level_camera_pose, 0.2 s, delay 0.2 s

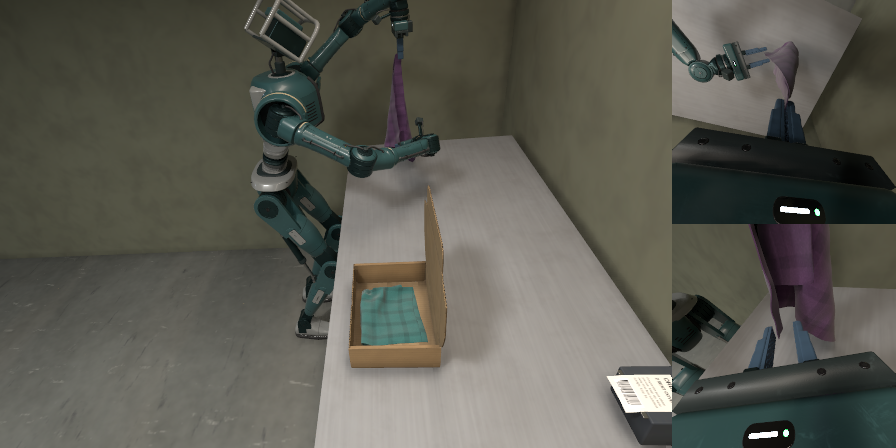R 187 693 1547, -39 35 85, 91 0 42, 26. L 200 366 1618, 1 100 1, -1 -1 100, 2. Base. Camera 828, -6 56 83, 99 11 0
R547673637461535585591500542026 L550591655501600501499499600002 B500500500

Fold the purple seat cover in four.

R547673637461535585591500542000 L550591655501600501499499600000
